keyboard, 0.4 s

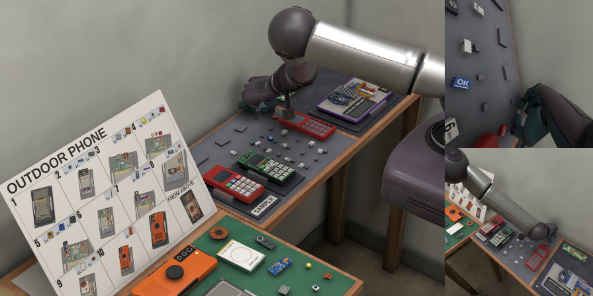R 72 1068 1666, 6 85 52, -99 0 12, 3, tips 18 33 107, 18 60 108, 7 44 75, -10 40 66, -21 39 59. Base. Camera 1071, -1 58 81, 100 2 0

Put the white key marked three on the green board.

> r4 s1 e1 x3 thumb 0 0 -2 index 0 -2 -2 middle 0 0 -3 ring 0 0 -3 little 1 0 -3
